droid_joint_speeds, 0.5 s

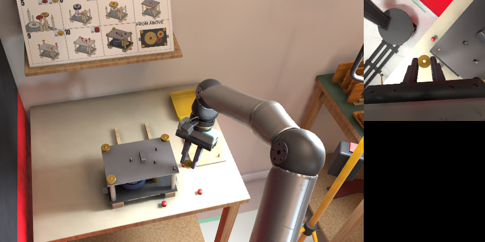R joints 59 35 43 94 -8 76 -131, 474 -179 168, -18 35 -92, 90 45 0, 24. Torso joints 532. Base. Camera -40 268 1100, 52 -41 -74, -56 -82 6

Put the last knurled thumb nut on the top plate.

[-0.22, 0.11, 0.10, -0.19, -0.22, 0.27, -0.33, 1.00, 0.000, 0.000, 0.000, 0.000]
